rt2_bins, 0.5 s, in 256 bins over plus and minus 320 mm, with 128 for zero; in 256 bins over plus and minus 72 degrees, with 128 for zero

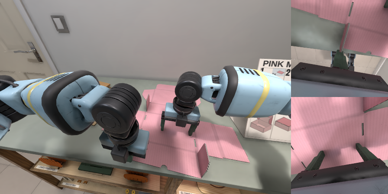R 507 -82 15, 1 0 -100, -9 -100 0, 100. L 369 78 41, 1 1 -100, -11 -99 -1, 0. Base. Camera 229 11 381, 79 10 -60, 12 -99 0

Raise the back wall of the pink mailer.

0 128 128 127 128 128 128 22 135 127 135 128 128 128 255 128 128 128
